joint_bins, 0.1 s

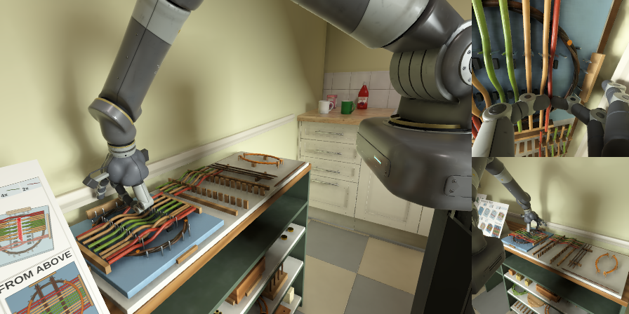R joints -21 56 -26 87 5 37 9, 724 -27 61, 18 -23 -96, 90 -35 25, 1, tips 0 -13 158, 30 102 173, 0 11 160, -30 102 172. Torso joints 840. Base. Camera 309 518 390, 20 -93 -31, -98 -20 -4

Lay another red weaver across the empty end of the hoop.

128 129 128 127 128 129 128 0 128 128 128 128 127 128 128 128 128 128 127 128 128 128 128 128
